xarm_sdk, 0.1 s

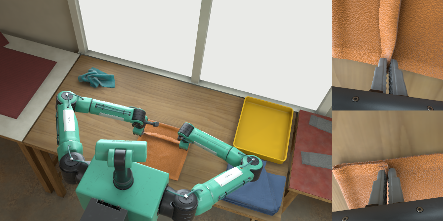R 553 -136 30, 20 0 -98, -98 0 -20, 4. L 549 129 32, 20 0 -98, -98 1 -20, 5. Base. Camera -481 -323 1780, 56 17 -81, 33 -94 3
right.set_servo_cartesian([553.3, -136.4, 30.3, -168.5, -0.3, -89.9])
right.set_gripper_position(32)
left.set_servo_cartesian([549.3, 128.5, 32.4, -168.3, 0.3, -90.5])
left.set_gripper_position(40)
base.move(0.0, 0.0, 0.0)

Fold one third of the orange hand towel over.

right.set_servo_cartesian([552.4, -137.1, 31.4, -168.4, -0.3, -89.9])
right.set_gripper_position(148)
left.set_servo_cartesian([548.1, 128.9, 32.5, -168.3, 0.3, -90.4])
left.set_gripper_position(49)
base.move(0.1, 0.0, 0.0)
